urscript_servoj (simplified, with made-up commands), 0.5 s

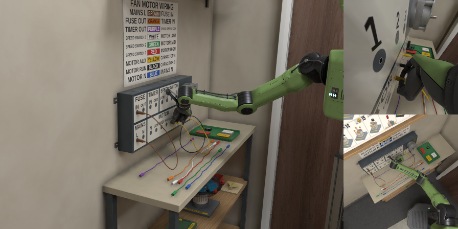R joints 28 48 67 -101 128, 452 -673 151, 32 -33 -89, -81 -58 -8, 0, tips 15 36 105, 18 56 109, 7 45 63, -10 43 56. Torso joints 786. Base. Camera 1206 844 647, -43 -87 -25, -90 43 2
servoj([0.4948, 0.8416, 1.1631, -1.7561, 2.2373])
rq_move(255)
set_thumb([0.015, 0.036, 0.105])
set_index([0.018, 0.056, 0.109])
set_middle([0.007, 0.045, 0.063])
set_ring([-0.010, 0.043, 0.056])
set_torso([0.786])
set_base([0.000, 0.000, 0.0000])

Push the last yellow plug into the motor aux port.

servoj([0.4919, 0.8414, 1.1659, -1.7594, 2.2379])
rq_move(230)
set_thumb([0.015, 0.028, 0.106])
set_index([0.017, 0.065, 0.108])
set_middle([0.007, 0.044, 0.066])
set_ring([-0.010, 0.042, 0.058])
set_base([0.000, 0.000, -0.0002])
